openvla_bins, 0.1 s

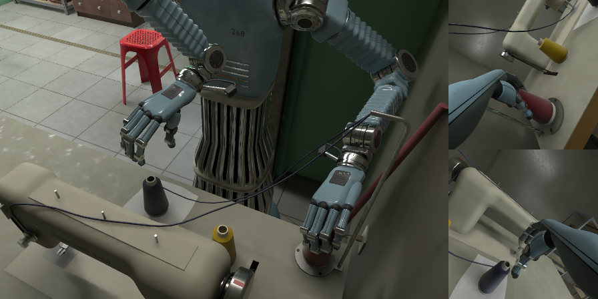R -154 0 740, -18 82 54, -59 35 -73, 83, tips 16 40 127, 25 139 128, 6 139 127, -11 140 123, -28 143 106. L 213 190 707, 9 94 33, 66 -30 68, 47, tips 16 -58 128, 24 -122 128, 6 -121 128, -11 -116 122, -28 -120 106. Camera 701, 1 -73 -68

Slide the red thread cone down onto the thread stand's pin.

128 128 128 128 128 128 196 128 128 128 128 128 128 128 128 128 128 128 128 128 128 128 128 129 129 128 128 128 76 128 128 128 128 128 128 128 128 128 128 128 128 128 128 128
